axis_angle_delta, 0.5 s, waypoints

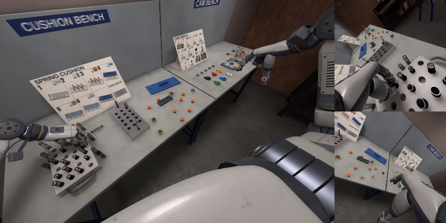R 352 -516 337, 0 0 -100, 100 0 0, 96, tips 15 -12 123, 23 106 124, 6 106 125, -10 41 66, -21 39 60. L 507 258 78, -1 0 -100, -13 99 0, 11, tips 15 -32 125, 24 -57 126, 7 -59 126, -10 -40 66, -21 -39 60. Base. Camera 120 -32 587, 59 -27 -76, -41 -91 0

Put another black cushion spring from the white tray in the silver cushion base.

right position: 0.0 0.0 0.0; thumb: 0.0 0.0 0.0; index: 0.0 0.0 0.0; middle: 0.0 0.0 0.0; ring: 0.0 0.0 0.0; little: 0.0 0.0 0.0
left position: 0.0 0.0 0.0; gripper: 0.0; thumb: 0.1 -1.1 -0.3; index: -0.1 0.5 -0.1; middle: -0.1 0.5 -0.2; ring: 0.0 0.0 -0.3; little: 0.0 0.0 -0.3
base: 0.0 0.0 0.0
